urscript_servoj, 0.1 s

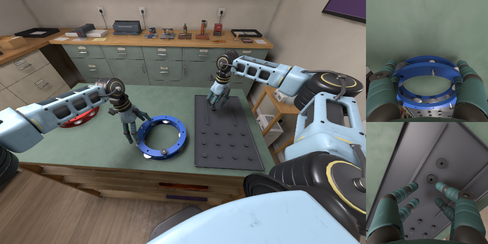R joints 99 69 -101 87 -86 87 -76, 490 -416 67, 0 1 -100, 6 -100 -1, 32, tips 18 -24 131, 19 24 131, -19 24 131, -19 -24 131. L joints 95 9 -103 64 -69 78 14, 517 -13 47, -12 -17 -98, 79 -61 1, 112, tips 19 66 131, 19 -66 131, -19 -66 131, -19 66 131. Torso joints 680. Base. Head -26 49. Camera 120 -36 497, 59 -29 -76, -44 -90 0
servoj([1.7226, 1.2070, -1.7647, 1.5257, -1.5080, 1.5226, -1.3179]) # right
rq_move(181) # right
set_thumb([0.018, -0.024, 0.131]) # right
set_index([0.019, 0.024, 0.131]) # right
set_middle([-0.019, 0.024, 0.131]) # right
set_ring([-0.019, -0.024, 0.131]) # right
servoj([1.6529, 0.1578, -1.7944, 1.1189, -1.1964, 1.3559, 0.2443]) # left
rq_move(0) # left
set_thumb([0.019, 0.066, 0.131]) # left
set_index([0.019, -0.066, 0.131]) # left
set_middle([-0.019, -0.066, 0.131]) # left
set_ring([-0.019, 0.066, 0.131]) # left
set_torso([0.680])
set_base([0.000, 0.000, 0.0000])
set_head([-0.4598, 0.8561])

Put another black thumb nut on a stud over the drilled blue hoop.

servoj([1.7429, 1.1907, -1.8248, 1.4832, -1.5025, 1.4840, -1.4383]) # right
rq_move(182) # right
servoj([1.6427, 0.1470, -1.8078, 1.1127, -1.2092, 1.3450, 0.2510]) # left
set_middle([-0.019, -0.055, 0.135]) # left
set_ring([-0.019, 0.058, 0.134]) # left
set_torso([0.678])
set_base([0.000, 0.000, -0.0001])
